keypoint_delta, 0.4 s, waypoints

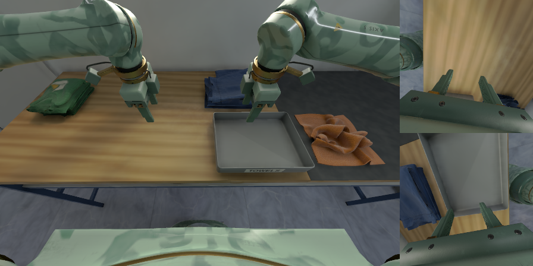R 150 298 297, 0 100 9, 0 9 -100, 60. L -148 298 298, 1 100 9, 0 -9 100, 60. Base. Head 0 55. Camera 473, 0 82 57, 100 0 0

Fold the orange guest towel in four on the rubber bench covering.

R501500500501500500501500500 L501500500500500500500500500 B500442500
